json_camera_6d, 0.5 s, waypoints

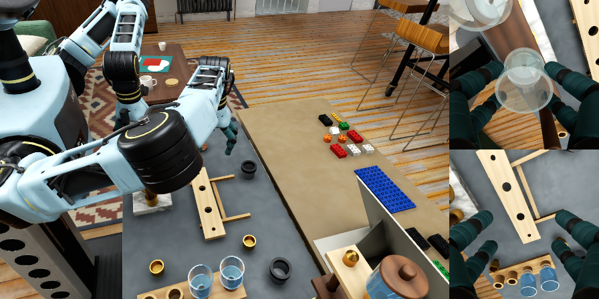R -28 -12 765, -2 75 67, 99 9 -7, 62, tips 19 -39 131, 19 39 131, -19 39 131, -19 -39 131. L -243 -30 781, -2 74 67, 98 16 -14, 39, tips 18 28 131, 19 -28 131, -19 -28 131, -19 28 131. Base. Camera 731, 2 -75 -67
{"right": {"position": [-0.028, -0.012, 0.765], "rotation": [0.111, -0.660, 0.743, 0.994, 0.088, -0.070], "gripper": 0.062, "thumb": [0.019, -0.039, 0.131], "index": [0.019, 0.039, 0.131], "middle": [-0.019, 0.039, 0.131], "ring": [-0.019, -0.039, 0.131]}, "left": {"position": [-0.243, -0.030, 0.781], "rotation": [0.214, -0.649, 0.730, 0.977, 0.159, -0.144], "gripper": 0.039, "thumb": [0.018, 0.028, 0.131], "index": [0.019, -0.028, 0.131], "middle": [-0.019, -0.028, 0.131], "ring": [-0.019, 0.028, 0.131]}, "base": [0.000, 0.000, 0.000]}

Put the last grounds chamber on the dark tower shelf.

{"right": {"position": [-0.028, -0.012, 0.765], "rotation": [0.111, -0.659, 0.744, 0.994, 0.088, -0.070], "gripper": 0.063, "thumb": [0.019, -0.040, 0.131], "index": [0.019, 0.040, 0.132], "middle": [-0.019, 0.040, 0.132], "ring": [-0.019, -0.039, 0.132]}, "left": {"position": [-0.244, -0.020, 0.790], "rotation": [0.214, -0.649, 0.730, 0.977, 0.159, -0.144], "gripper": 0.024, "thumb": [0.018, 0.021, 0.129], "index": [0.020, -0.018, 0.129], "middle": [-0.018, -0.017, 0.128], "ring": [-0.018, 0.019, 0.129]}, "base": [0.000, 0.000, 0.000]}
